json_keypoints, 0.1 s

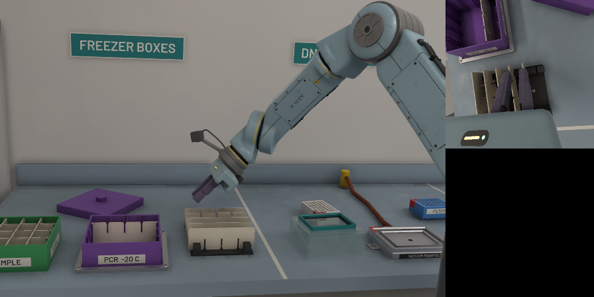R 548 380 86, 1 70 -71, 100 0 1, 14. Camera -440 487 419, 96 -15 -23, -15 -99 4
{"arm": {"points": [547.8, 295.9, 171.7, 531.5, 380.3, 86.2, 565.5, 380.2, 86.4]}}

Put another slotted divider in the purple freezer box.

{"arm": {"points": [556.4, 274.4, 156.1, 539.4, 358.4, 70.4, 573.4, 358.3, 70.3]}}
